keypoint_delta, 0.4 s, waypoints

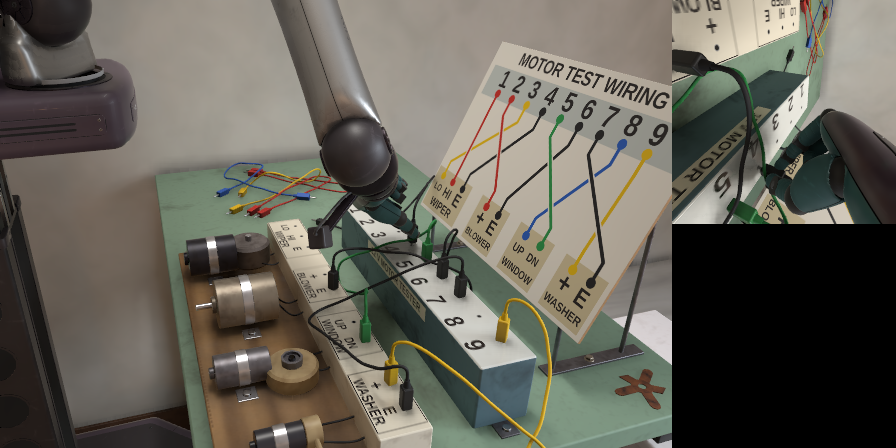R 106 373 775, 70 66 27, -47 14 87, 0, tips 19 36 124, 16 56 125, 7 45 63, -10 43 56, -22 42 51. Base. Camera 489, 0 43 90, 100 0 0

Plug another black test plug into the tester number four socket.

R502495501503499494497501505t495496501i499507501m500498508r500498506l500499506 B500500500
